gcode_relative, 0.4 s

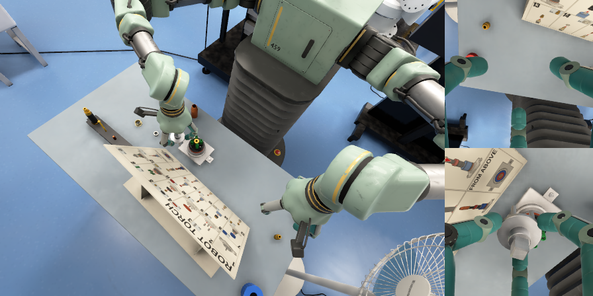R 501 -107 149, 0 0 -100, -99 -11 0, 42, tips 0 -28 146, 24 15 146, -25 16 147. L 511 259 269, 1 0 -100, 69 -73 1, 71, tips 0 43 147, 38 -22 147, -37 -22 146. Base. Camera 697 146 744, -39 -18 -90, -63 77 12

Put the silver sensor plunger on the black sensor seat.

T1 G91 G1 X-0.2 Y0.4 Z0.2 A0.0 B0.0 C0.0 S26.9
T2 G91 G1 X0.0 Y0.6 Z0.1
M100 (base) 4.3 55.9 -10.8
